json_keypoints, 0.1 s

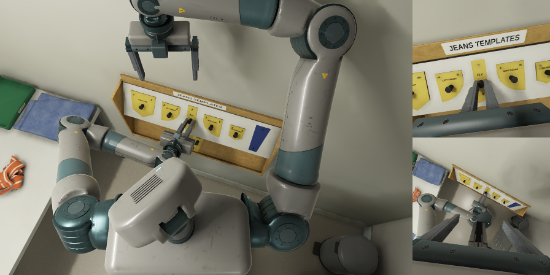R 439 39 1500, 0 0 -100, 0 -100 0, 128. L 531 12 1022, 83 -29 -47, -33 -94 -1, 17. Camera -15 -57 2142, 39 0 -92, -1 -100 0
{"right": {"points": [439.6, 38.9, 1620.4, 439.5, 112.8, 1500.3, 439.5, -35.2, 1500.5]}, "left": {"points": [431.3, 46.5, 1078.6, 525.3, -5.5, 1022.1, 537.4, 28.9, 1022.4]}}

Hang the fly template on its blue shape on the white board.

{"right": {"points": [440.8, 38.5, 1619.9, 440.6, 112.4, 1499.9, 440.6, -35.6, 1500.0]}, "left": {"points": [433.9, 45.8, 1076.8, 530.4, 1.0, 1020.4, 537.4, 20.8, 1020.5]}}
